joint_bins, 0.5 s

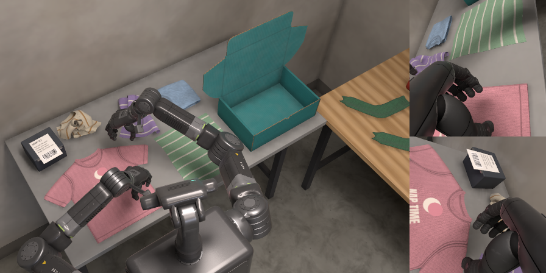R joints 69 25 -49 70 69 -74 -19, 618 -122 129, 0 -1 -100, 63 78 -1, 47, tips 15 16 124, 21 77 125, 4 78 125, -12 78 122, -27 80 109. L joints 66 19 -71 108 55 -71 21, 409 -73 92, 1 0 -100, -49 87 0, 47, tips 15 -16 124, 21 -77 125, 4 -78 125, -12 -78 122, -27 -81 109. Torso joints 288. Base. Camera -396 280 1560, 48 -36 -80, -57 -82 3

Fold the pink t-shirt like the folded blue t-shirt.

133 80 126 31 136 156 56 125 128 128 128 128 128 128 128 128 128 128 128 128 128 128 128 112 134 116 128 131 150 93 125 128 128 128 128 128 128 128 128 128 128 128 128 128 128 128 128 128 128 128
